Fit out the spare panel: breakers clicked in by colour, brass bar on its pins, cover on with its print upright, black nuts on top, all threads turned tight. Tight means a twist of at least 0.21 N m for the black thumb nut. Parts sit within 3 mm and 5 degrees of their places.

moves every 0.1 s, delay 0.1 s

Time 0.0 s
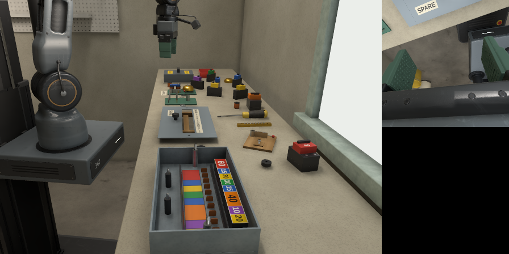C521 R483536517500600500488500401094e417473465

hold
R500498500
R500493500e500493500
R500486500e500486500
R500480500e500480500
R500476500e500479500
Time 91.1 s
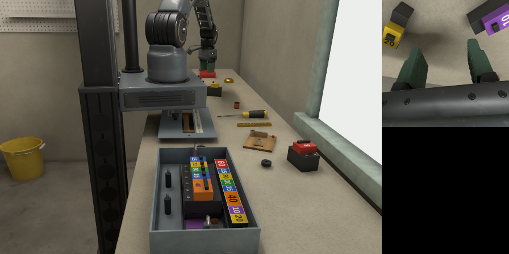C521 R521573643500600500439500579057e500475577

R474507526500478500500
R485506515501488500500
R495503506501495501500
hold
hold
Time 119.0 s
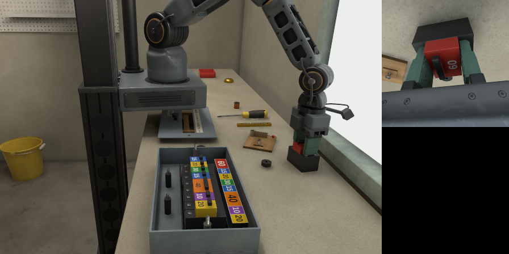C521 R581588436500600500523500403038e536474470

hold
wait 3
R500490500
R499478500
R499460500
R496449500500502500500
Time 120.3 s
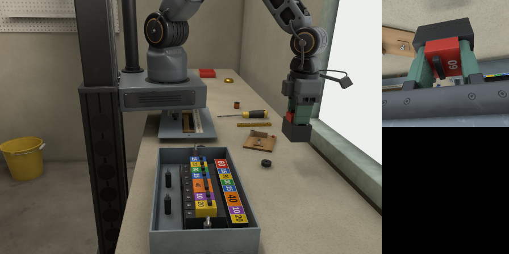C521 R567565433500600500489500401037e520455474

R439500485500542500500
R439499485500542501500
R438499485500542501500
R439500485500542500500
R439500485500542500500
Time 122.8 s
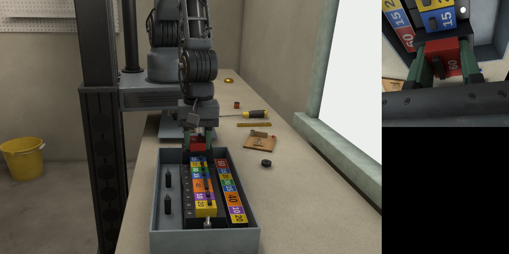C521 R506580418500600500400500496037e496457459

R500510499
R500510500
R500512500
R500513500
R501512499
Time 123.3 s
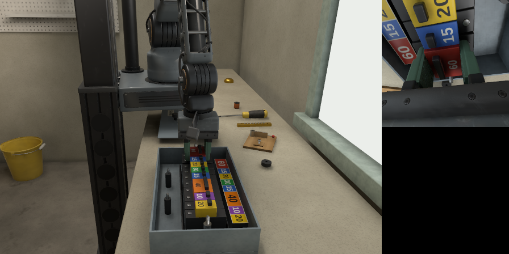C521 R506586418500600500400500496037e497460455

R501513499
R501514499
R501511499
R501507499
R501502499
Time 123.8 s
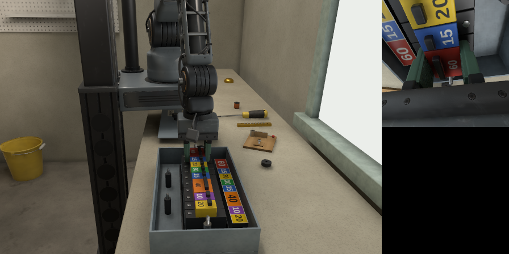C521 R506586418500600500400500496037e497460455

R501497500
hold
R501496500
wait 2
R501497499500499500513
hold
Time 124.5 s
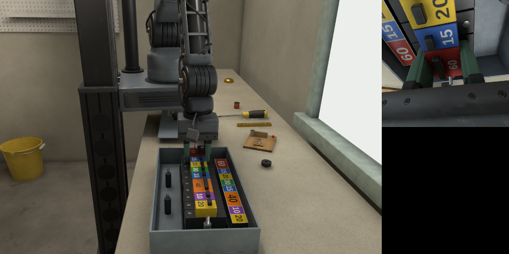C521 R506586418500600500400500496037e497460455

hold
hold
R500499501500500500500
hold
hold
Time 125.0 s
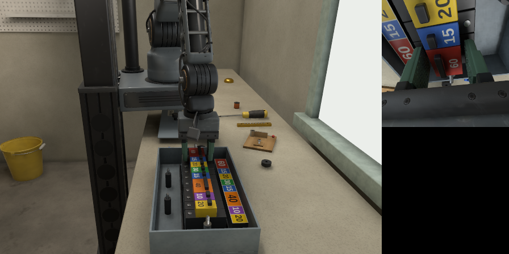C521 R506585418500600500400500496050e497460456

hold
R501487501500499500489
R504474503500498500500
R515469513500492500500
R528474525500485500500
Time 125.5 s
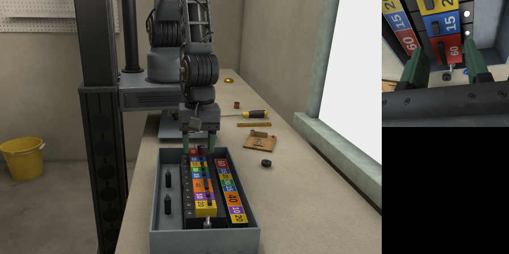C521 R509577420500600500400500491050e497454462

R539485538500478500500
R545495546500474500500
R546500551501472500500
R546501554501472500500
R543501557501472500500
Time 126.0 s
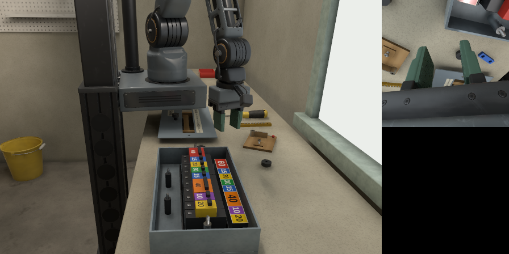C521 R532573443499600500415499448039e508448476

R540501558501472499500
R536501559501472499500
R534501560501472499500
R531500562500472500500
R529500563500472500500
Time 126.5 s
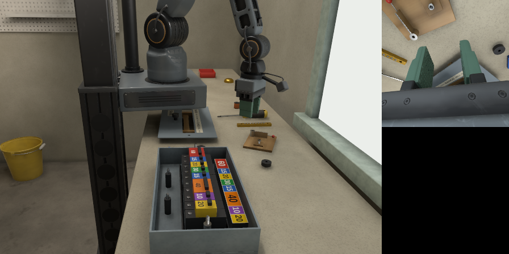C521 R551573474499600499451499413039e518446492

R525500563501472499500
R522501562501472499500
R519503559501473500500
R515507554501476500500
R510522538501483500500
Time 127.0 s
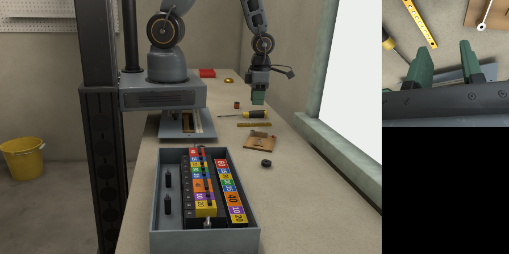C521 R562574505500600499497499400039e525448508

R505536521501491500500
R503536508501496500500
R501526502
R500513500
hold
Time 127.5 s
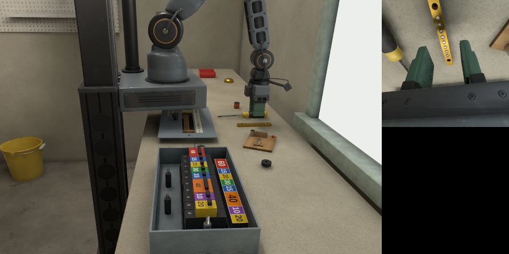C521 R563588510500600500506500400039e537457511

hold
hold
R500504500
R499510501
R499520502
R499526502500499500460
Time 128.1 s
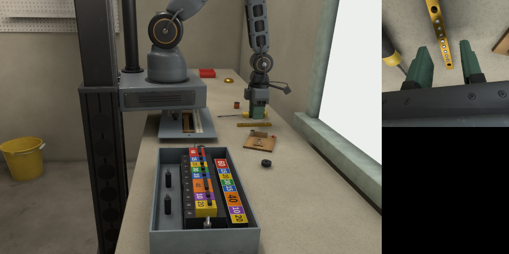C521 R563592511500600500506500400039e540460511

R499523501
R499515501
hold
R500502500
hold
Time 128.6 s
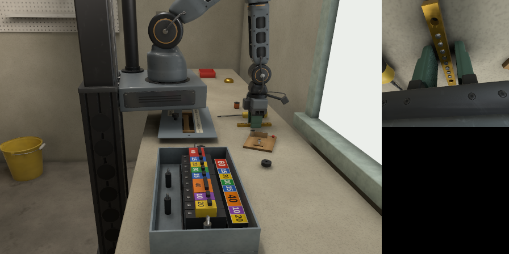C521 R563599511500600500507500400018e545466511

R500500500
hold
hold
R500491500
R500479500
R499462500
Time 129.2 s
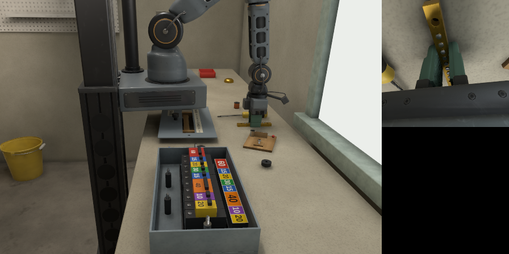C521 R563597511500600500507500400013e542463511

R499450498
R499450492500503500500
R497459482500507500500
R494476467500512500500
R492491453500517500500
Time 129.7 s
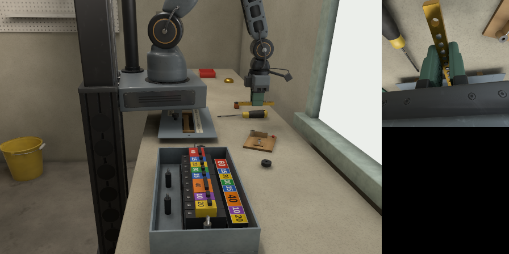C521 R562575506500600500500500400013e524447507

R489499444500520501500
R486500441499521501500
R483500440499521500500
R481500440499521500500
R478500439499521500500
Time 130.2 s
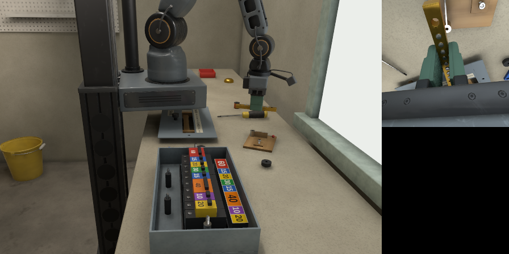C521 R554574477500600501465501406013e520447491

R475501439499521500500
R472501439499521500500
R470500440500521501500
R467500440500521501500
R464500441499521500500
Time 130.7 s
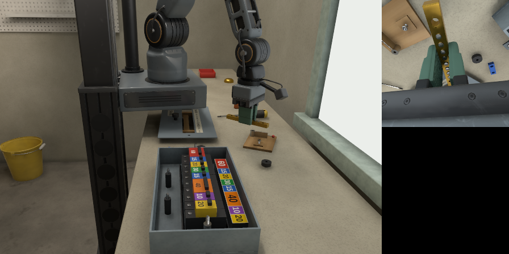C521 R540574446500600501432501426013e511450475

R462500442499521500500
R459500444499521501500
R457500445499521501500
R454500446499521501500
R451500448500522500500
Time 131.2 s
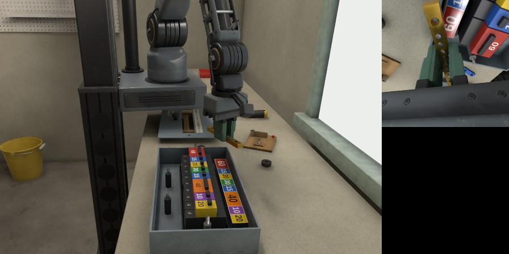C521 R518574417500600500410500457013e499455462

R450501451500522500500
R450505455499520501500
R453509461499518501500
R466511473499513500500
R480511484500508500500
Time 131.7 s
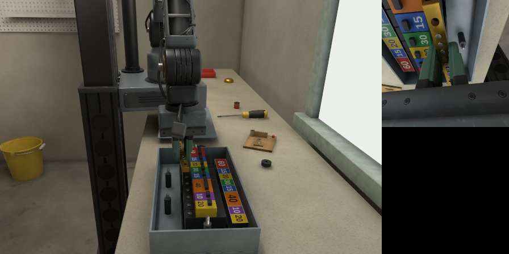C521 R493576394500600500400500492013e487463451

R492507493
hold
hold
hold
hold
R501506500
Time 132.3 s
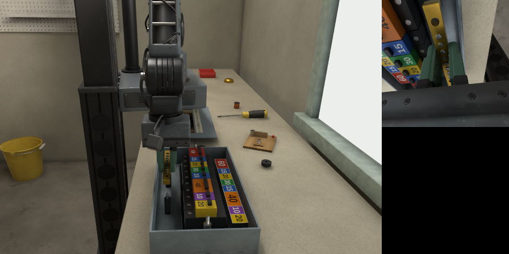C521 R490578392500600500400500496013e486465449

R501512500
R501516500
R501515500
R500514500
R500512500
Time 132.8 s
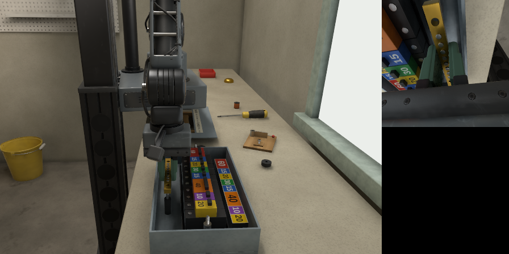C521 R490584392500600501400500496013e487469446

R500509500
R501506500
R500503500
hold
hold
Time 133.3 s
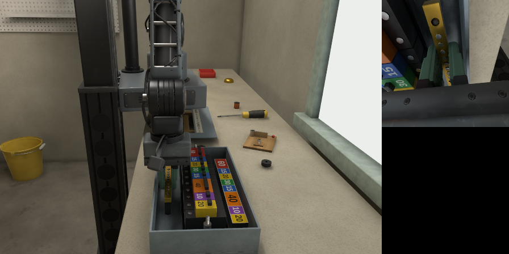C521 R490589392500600500400500496013e487472444

R500500500500500500510
R500500500500500500507
hold
hold
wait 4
R500493500
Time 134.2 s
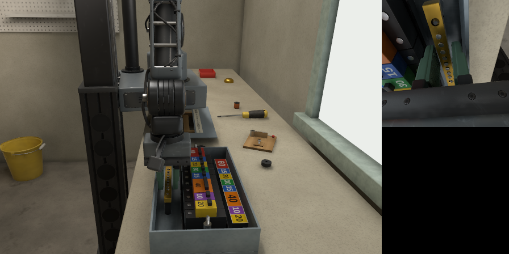C521 R490589392500600500400500496020e487472444

R500483501
R500468501
R500458500
R500463500
R500475500
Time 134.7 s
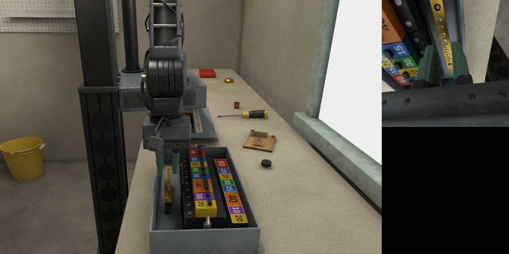C521 R490575392500600500400500496020e486462451

R500489500
hold
R500500500
hold
B500500501
B498500506
B495500515
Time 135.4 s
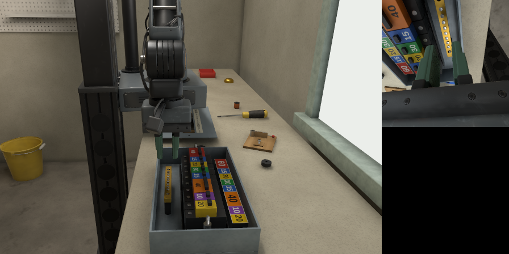C521 R490570392500600500400500495020e486461453

R500500500 B491500528
R501500500 B488500539
B484499549
B481499558
B479499565
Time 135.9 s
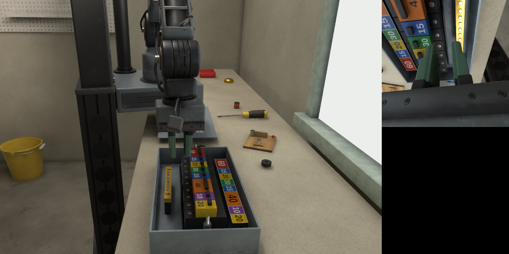C521 R499570395500600500402500483020e488461454

R500500500 B477498571
B475498576
B474498579
R500500500 B473498580
B473498581
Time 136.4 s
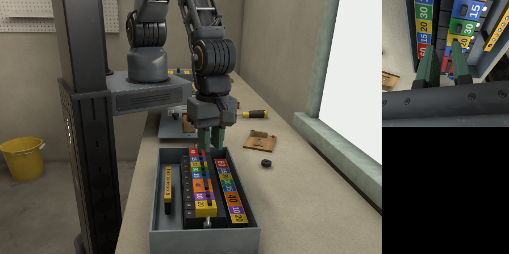C521 R517570403500600500410500457020e489461458

B474498580
B475498576
B476498572
B478498565
B481499557
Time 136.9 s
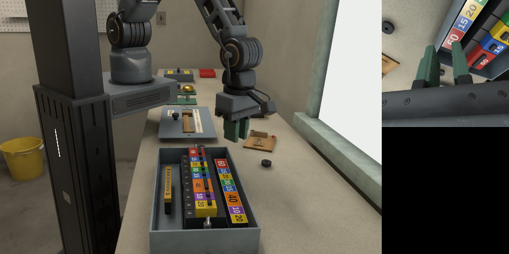C521 R531570417500600500425500433020e490461462

B484499548
B487499539
B491499530
R499500500 B494499518
R499500499
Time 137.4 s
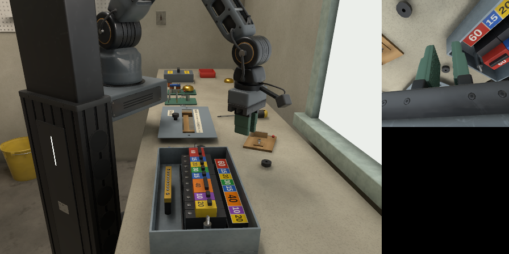C521 R537570426500600500436500423020e490461464

B493499501
B482499499
B468500499
B457500497
B448500497
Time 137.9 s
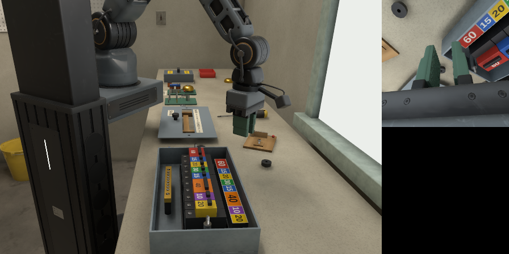C521 R533570418500600500437500422020e483461454

B441500499
B436500499
B434500499
B434500499
B436500499
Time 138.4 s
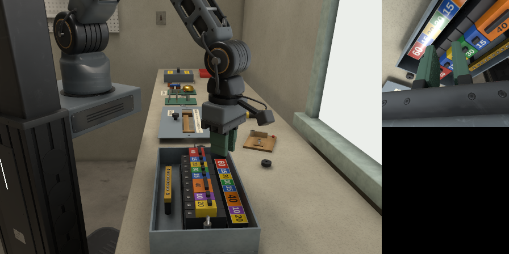C521 R516571391500600500437500422020e466461425

B441500500
B449500500
B459500500
B470500500
B483500499
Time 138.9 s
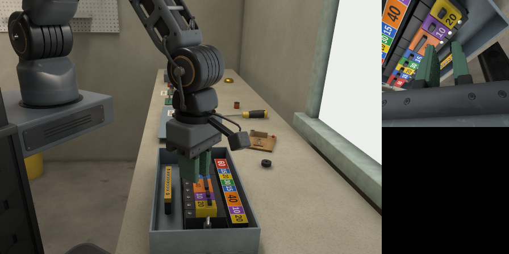C521 R502570368500600500437500422020e453461404

hold
hold
hold
hold
R499500506500497500530 B500500500
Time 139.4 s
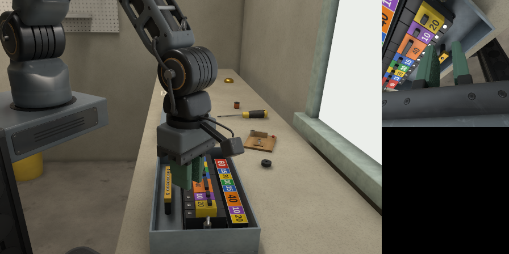C521 R500570365500600500437500423020e453461403

R499500517500493500500
R497501536500484500500
R495501553500477500500
R494501564500472500500
R494501567500470500500
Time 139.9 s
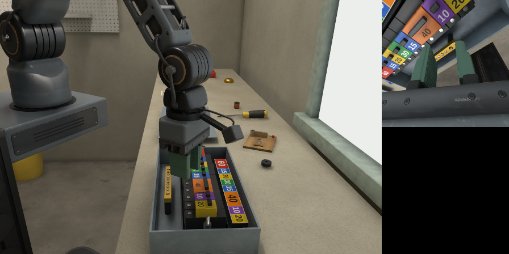C521 R499571382500600500459500409038e452455413

R493501568500469500500
R493501568501470500500
R493501569501470500500
R494501569501469500500
R494501569500469500500
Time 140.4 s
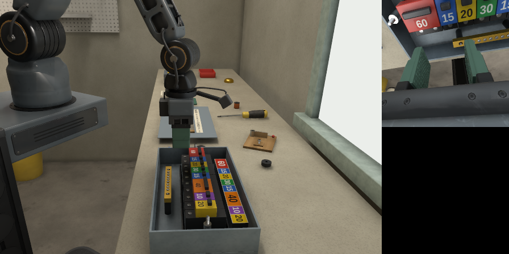C521 R496571418500600500513500401050e451449430

R494501568500470500500
R494502569501470500500
R494501569501469501500
R494501569501469501500
R494501569501470500500
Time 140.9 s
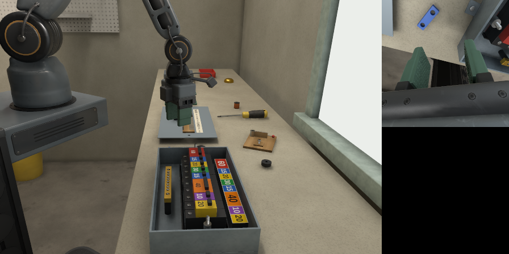C521 R493572454500600500564500423050e450449448

R494501569501470500500
R494501569500469500500
R494501569500469500500
R494502569501470500500
R494504567501471500500
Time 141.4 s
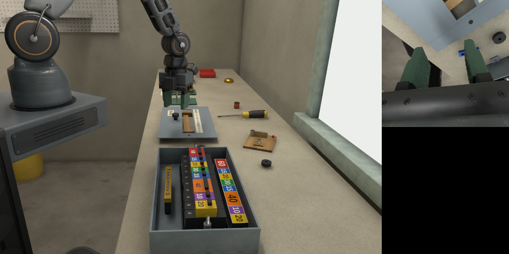C521 R490572489500600499595500468050e449453466

R495508562501473500500
R497516545500480500500
R499522526500489500500
R500517511501495500500
hold
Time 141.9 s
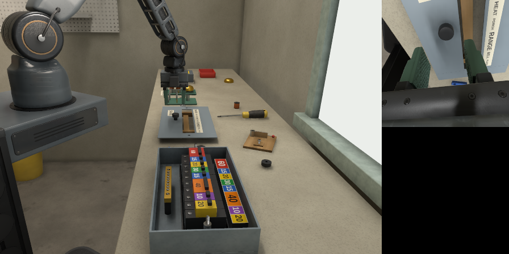C521 R489580512500600499600500503050e450462478

hold
hold
R501505500
R501511500
R501520499500501501500
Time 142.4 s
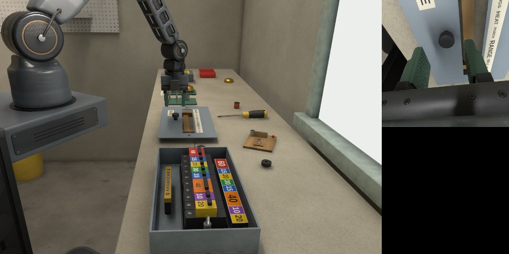C521 R489582513500600500600500504050e451464479

R501525498500501501460
R501522498500501500460
R501514498500500500460
R501507499500500500500
hold
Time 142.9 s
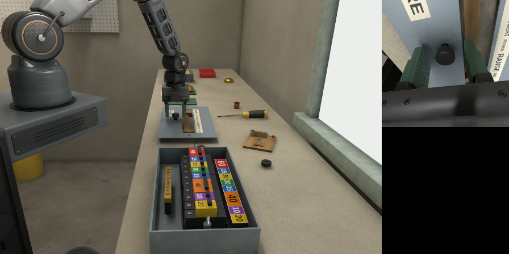C521 R489591512499600500600501503045e455470482

R500500500500500500460
hold
hold
hold
hold
R500491500
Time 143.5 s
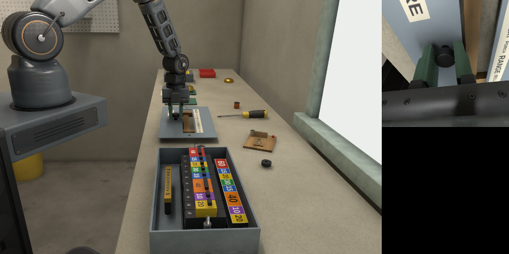C521 R489592512499600500600501502025e455470482

R500479500
R501461500
R500449496
R501455483
R503470467
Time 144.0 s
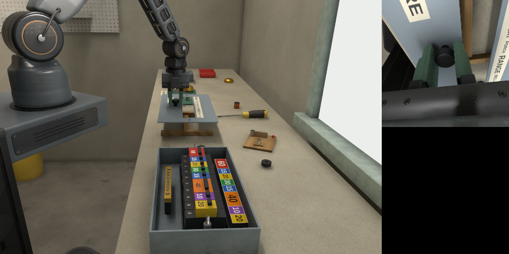C521 R489574509499600500600501503025e448458474

R505486450
R505494440
R504498435
R505499435
R505500435499500499500
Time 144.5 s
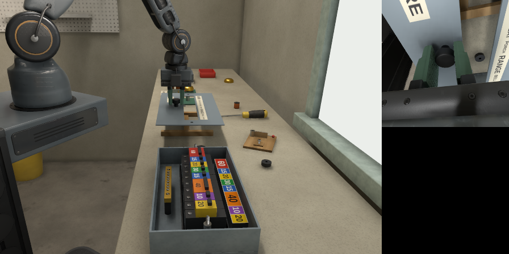C521 R491570479499600501600501503025e448450458

R505499435
R505499435
R505499434
R505499434
R506498434
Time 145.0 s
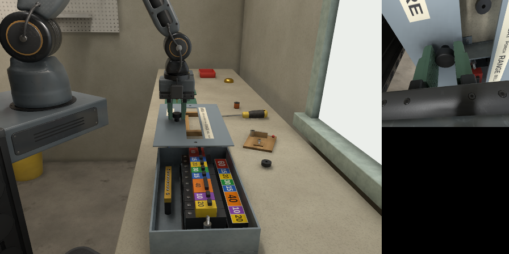C521 R493570445499600500600501503025e449448442

R505499434
R505499435499499499500
R506499435
R506498435
R505499437
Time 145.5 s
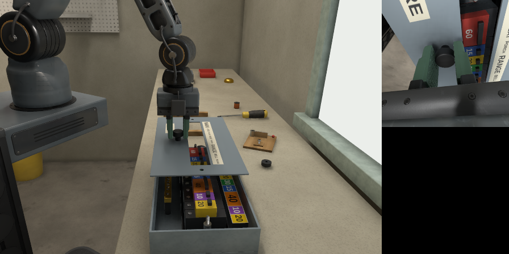C521 R495570411499600500600501504025e450450425

R505500442
R504501459
R503501476
R502500491
hold
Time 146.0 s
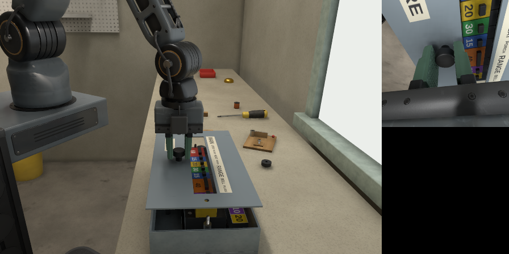C521 R496571392499600500600501504025e451453416

hold
R500498500
R500499500
R500502499
R501506499
R501510499
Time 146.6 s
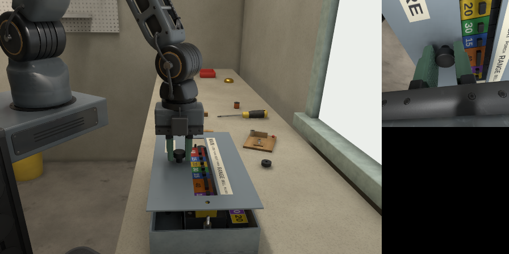C521 R496573392500600500600500504025e452454415

R500512499501499499500
R500511499
R500510500500500499500
R500508500
R500505501
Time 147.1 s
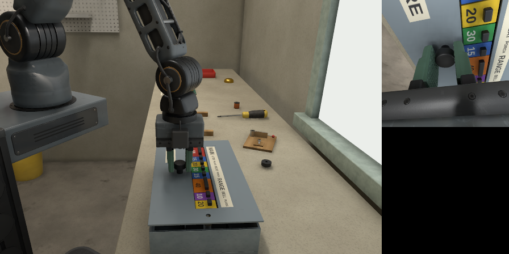C521 R496579392500600500600500504025e455458413

R500501500
hold
hold
R500501500
R500503500
R500504500
